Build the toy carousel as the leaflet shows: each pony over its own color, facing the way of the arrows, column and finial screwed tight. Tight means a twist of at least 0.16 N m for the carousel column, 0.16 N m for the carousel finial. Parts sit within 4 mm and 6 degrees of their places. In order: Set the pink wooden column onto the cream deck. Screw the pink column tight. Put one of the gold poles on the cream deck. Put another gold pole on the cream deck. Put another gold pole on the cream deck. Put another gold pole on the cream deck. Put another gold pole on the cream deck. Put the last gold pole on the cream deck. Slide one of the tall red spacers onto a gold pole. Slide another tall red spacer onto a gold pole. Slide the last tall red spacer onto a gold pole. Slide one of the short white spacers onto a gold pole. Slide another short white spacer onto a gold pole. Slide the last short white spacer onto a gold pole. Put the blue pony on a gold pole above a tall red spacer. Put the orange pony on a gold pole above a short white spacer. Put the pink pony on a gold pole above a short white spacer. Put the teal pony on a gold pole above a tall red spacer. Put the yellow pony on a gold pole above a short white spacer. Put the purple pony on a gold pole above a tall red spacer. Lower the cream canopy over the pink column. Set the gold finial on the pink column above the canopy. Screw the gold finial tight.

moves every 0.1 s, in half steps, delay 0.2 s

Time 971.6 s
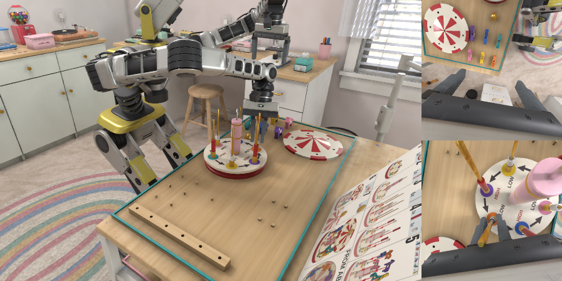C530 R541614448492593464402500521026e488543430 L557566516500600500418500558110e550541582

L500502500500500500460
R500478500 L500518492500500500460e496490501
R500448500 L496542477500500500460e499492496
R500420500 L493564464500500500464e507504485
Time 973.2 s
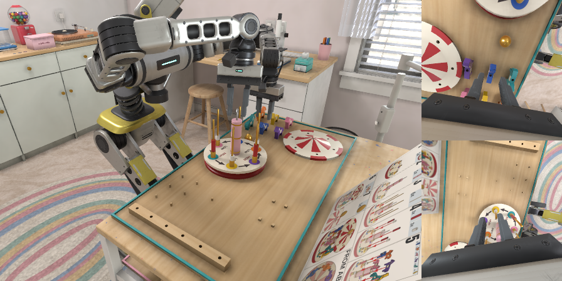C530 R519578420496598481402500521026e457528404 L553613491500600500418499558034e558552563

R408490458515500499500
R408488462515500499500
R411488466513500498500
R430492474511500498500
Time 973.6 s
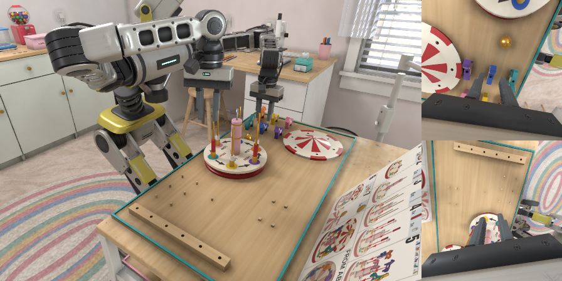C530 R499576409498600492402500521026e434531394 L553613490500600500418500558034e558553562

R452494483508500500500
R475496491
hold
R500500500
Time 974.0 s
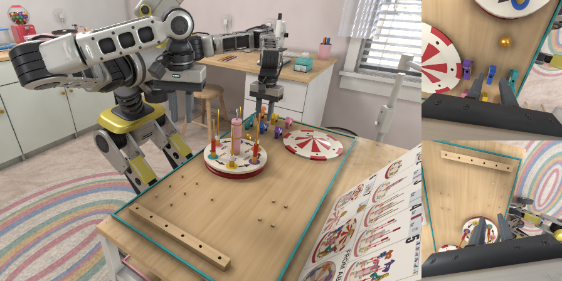C530 R486574404500600500402500520026e418537391 L553613490500600500418500558034e558553562

hold
hold
L498516500
L498538500
L500544500
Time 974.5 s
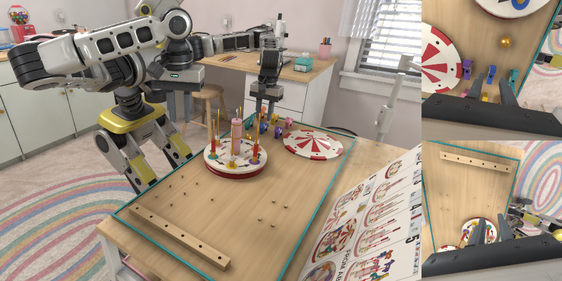C530 R485574404500600500402500520026e417537391 L553613490500600500418500558034e558553562

L500536500
L500520500
L500508500500500498500
hold
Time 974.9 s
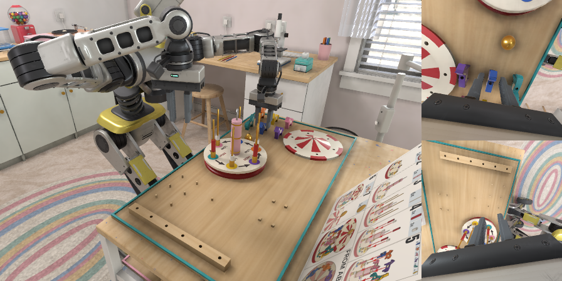C530 R485574404500600500402500521026e417537391 L553622490500600500418500558034e559556562

L500498500500500500475
hold
hold
hold
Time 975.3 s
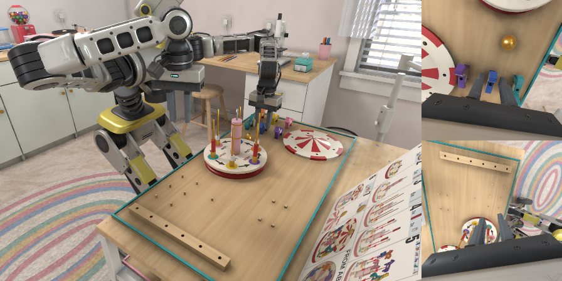C530 R485574404500600500402500520026e417537391 L553622490500600500418500558016e559557561

hold
L500500500500500500495
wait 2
L500478500
L500452500
L500428500e495464503
L498412500
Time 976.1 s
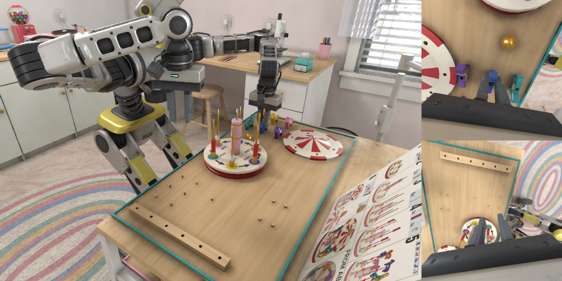C530 R485574404500600500402500520026e417537391 L553620490500600500418500558013e559556562

L495402495500506500500
L488404488502514500500
L478426477502524500500
L469452470500532500500
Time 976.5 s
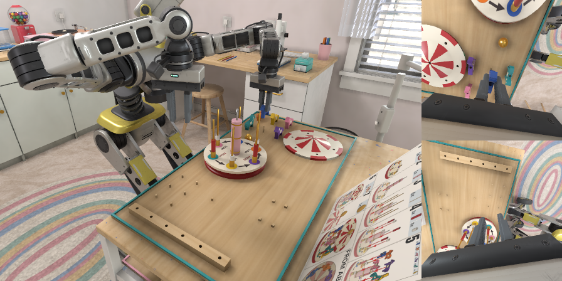C530 R485574404500600500402500520026e417537391 L552602490500600500419501559013e558548562

L468470465500536500500e495476462
L468476465500538500500
L468476465500538500500
L466476465498536500500
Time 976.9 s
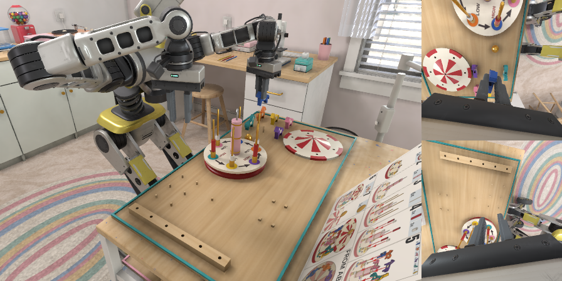C530 R485574404500600500402500520026e417537391 L547589484500600500434500575013e557542555

L466478465500536500500
L468478465500538500500
L468476465500538500500
L466476465500536500500
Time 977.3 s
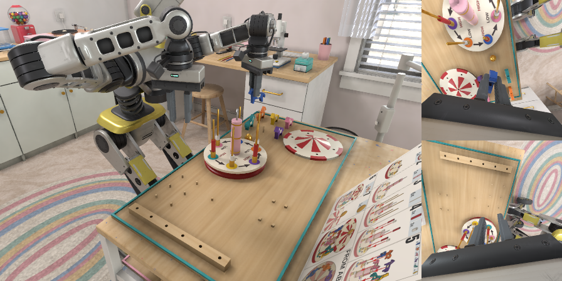C530 R485574404500600500402500520026e417537391 L539584476501600500458500591013e555539546

L466476465500536500500
L466476465498538500500
L468478465498538500500e483484462
L468480467500536500500
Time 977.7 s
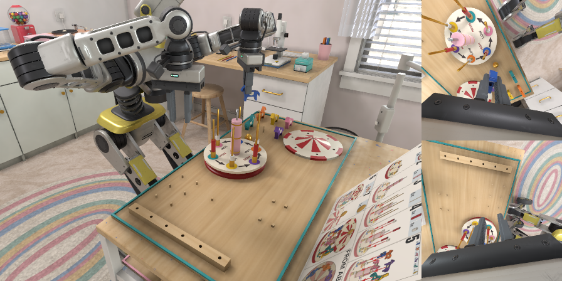C530 R485574404500600500402500520026e417537391 L532579468501600500485500599013e553537536

L471490470500532500500
L476504475500526500500
L487516485500516502500
L495520495
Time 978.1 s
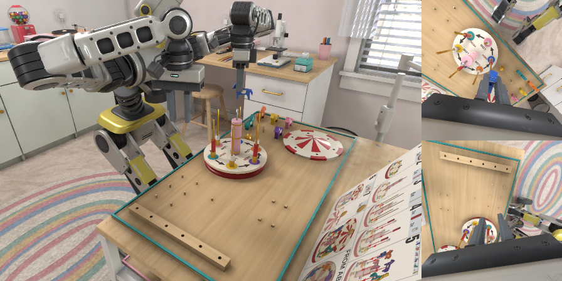C530 R485574404500600500402500520026e417537391 L525575461501600500513500599013e550535528

R500500500 L500516500
L500510500
hold
hold
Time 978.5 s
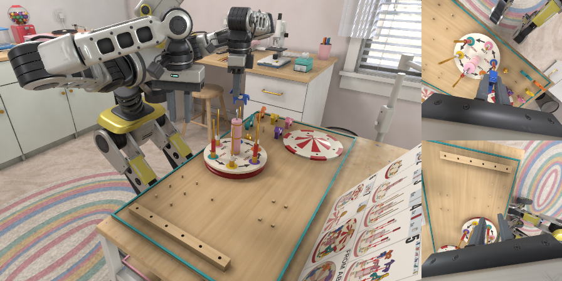C530 R485574404500600500402500520026e417537391 L524578459500600500520500598013e550537525

hold
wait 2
L501508506500502498500
L502516513
L504516513
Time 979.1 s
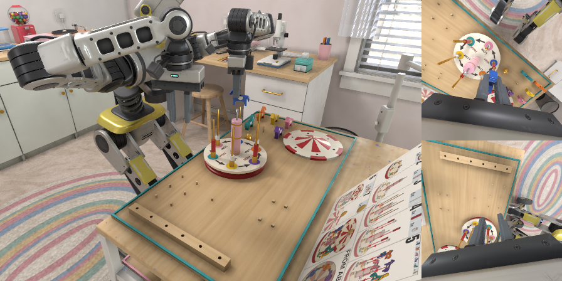C530 R485574404500600500402500520026e417537391 L524579459500600500520500598013e550537525

L504512511502500500500
L501512506
L500514502
L500518500
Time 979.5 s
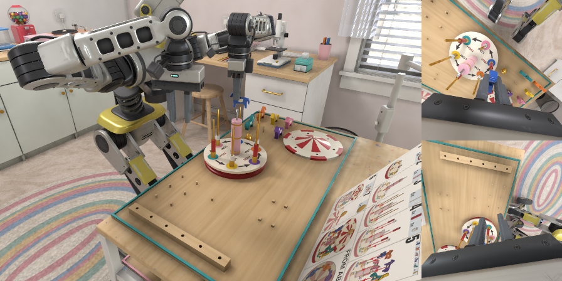C530 R485574404500600500402500520026e417537391 L524582462501600500521499598013e551539527

L500522500
L500522500
L500522500
L500532500e504510503
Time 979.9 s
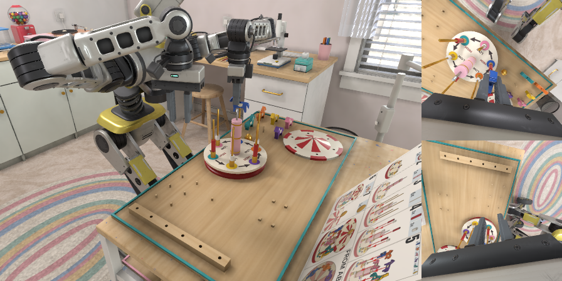C530 R485574404500600500402500520026e417537391 L524587462501600501521499598013e552541527

L500544500e506514503
L500548500
L500546500
L502536500
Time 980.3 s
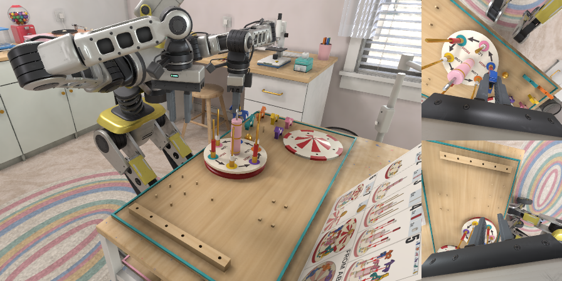C530 R485574404500600500402500520026e417537391 L524594462501600501521499598013e553544528

L500526500
L500516500
L500510500
hold
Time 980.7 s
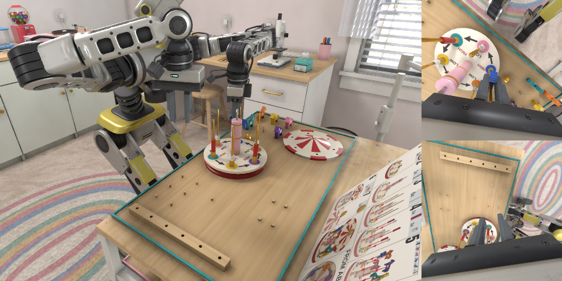C530 R485574404500600500402500520026e417537391 L524602462501600501521499598013e554548527

L500502500
hold
hold
L500500500500500500514
hold
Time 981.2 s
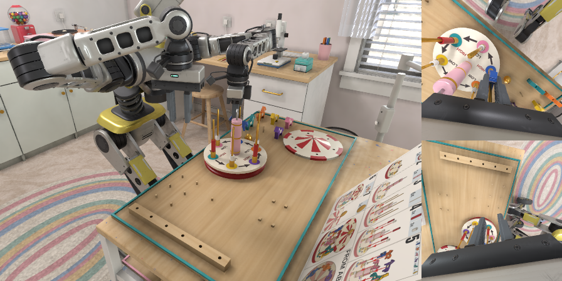C530 R485574404500600500402500520026e417537391 L524603462501600501521499598013e554549527

hold
hold
L500494500
L500468500
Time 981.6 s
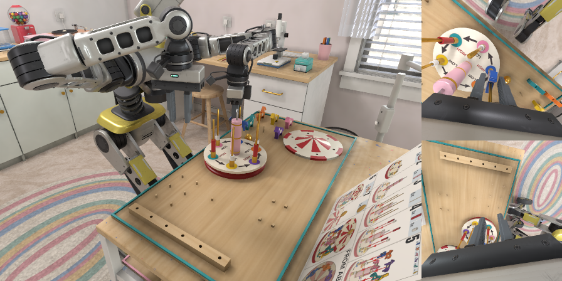C530 R485574404500600500402500520026e417537391 L524603462501600501521499598027e554549527

L500436500
L500412502e489454504
L503402507500498500500e488448510
L512412523500488500500e493456523
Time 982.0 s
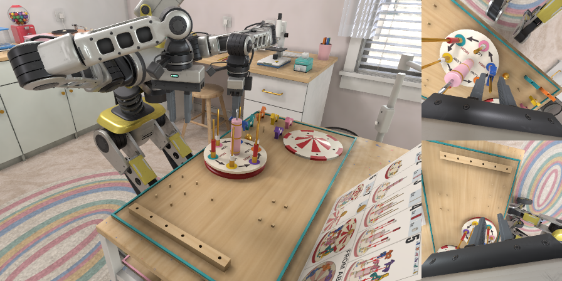C530 R485574404500600500402500520026e417537391 L524593462501600500521499598027e553545528

L523434541500478500507e502470541
L532478557500470500500e514492562
L538518566500464500500e521512571
L539540571502462502500e522522578
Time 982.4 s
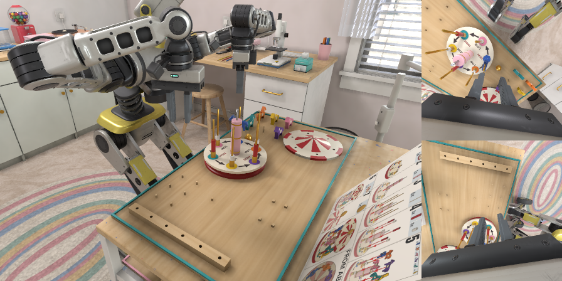C530 R485574404500600500402500520026e417538391 L527577468501600500509500600034e552536533

L539546571502462500500
L539548571500462500500
L539550571500462500500
L539548571500464500500
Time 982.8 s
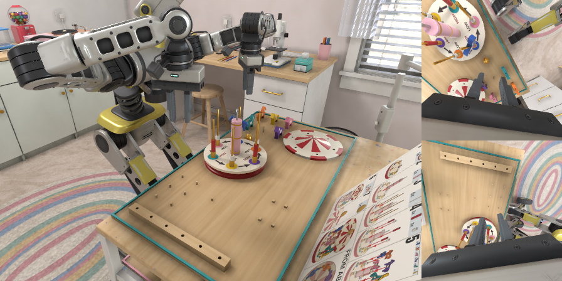C530 R485574404500600500402500520026e417537391 L536585484500600500481500598034e556540550

L539550571502464500500
L539548571502462500500e489528579
L539548571500462500500e481522578
L539548571500462500500
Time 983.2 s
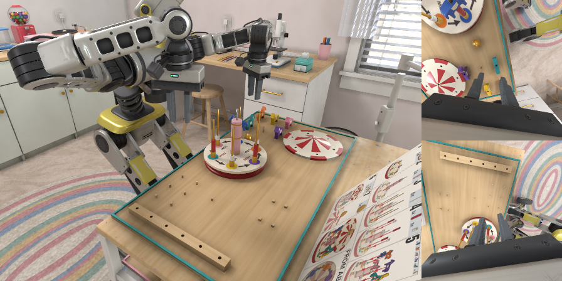C530 R485574404500600500402500520026e417537391 L545596500500600500454500589034e557548568

L540548569500462500500
L538546568502464500500
L534544564502466500500
L525534548500474498500
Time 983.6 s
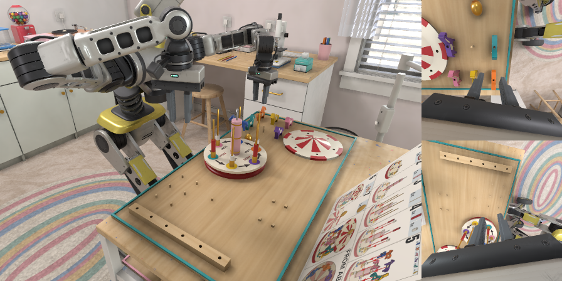C530 R485574404500600500402500520026e417538391 L553607515499600500430500572034e552554585

L516520532500484498500
L509510516
L503502505500498500500
hold
